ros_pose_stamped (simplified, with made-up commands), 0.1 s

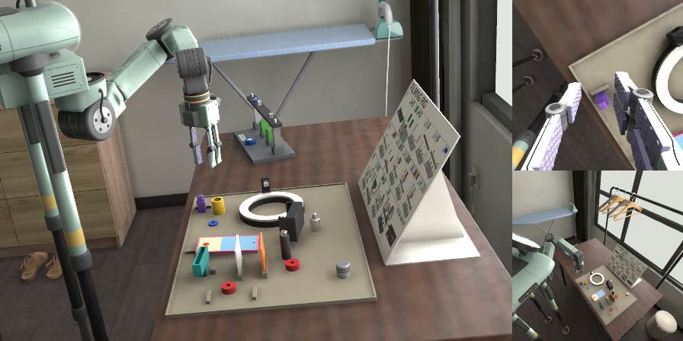R 454 -205 907, 0 1 -100, 52 -85 -1, 38. Base. Camera -131 -1684 1497, 41 83 -38, 87 -48 -11
pose: {position: {x: 0.4542, y: -0.2051, z: 0.9068}, orientation: {x: -0.963, y: -0.271, z: -0.002, w: 0.004}}
gripper: {position: 0.0379}
base: {forward: 0.0000, left: 0.0000, turn_left: 0.000}

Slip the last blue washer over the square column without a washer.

pose: {position: {x: 0.4330, y: -0.2509, z: 0.8920}, orientation: {x: -0.972, y: -0.236, z: -0.002, w: -0.001}}
base: {forward: -0.0001, left: -0.0002, turn_left: 0.000}
